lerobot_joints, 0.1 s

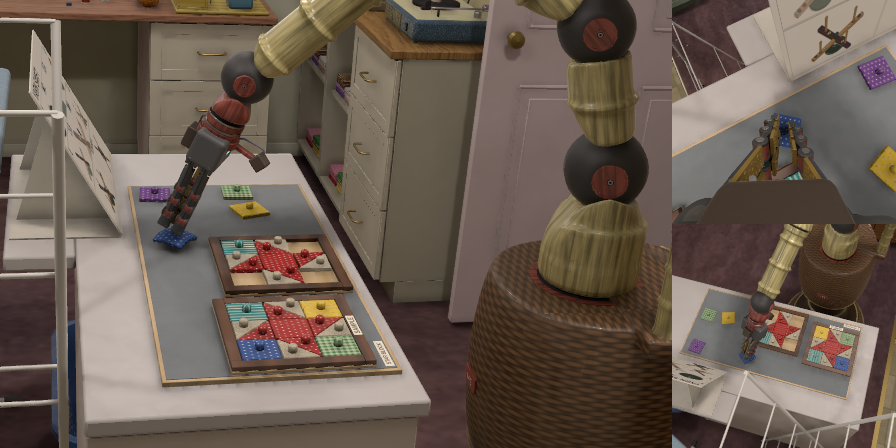R joints 13 13 33 88 -6 23 11, 691 -169 61, 37 -13 -92, -33 -94 0, 13. Torso joints 181. Camera 698 1558 795, -15 -91 -39, -99 12 8
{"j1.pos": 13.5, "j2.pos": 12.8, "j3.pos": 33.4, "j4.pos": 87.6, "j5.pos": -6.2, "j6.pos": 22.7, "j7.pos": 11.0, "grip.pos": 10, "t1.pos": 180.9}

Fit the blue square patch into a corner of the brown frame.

{"j1.pos": 13.1, "j2.pos": 8.7, "j3.pos": 33.0, "j4.pos": 91.2, "j5.pos": -0.4, "j6.pos": 23.6, "j7.pos": 0.4, "grip.pos": 8, "t1.pos": 180.9}
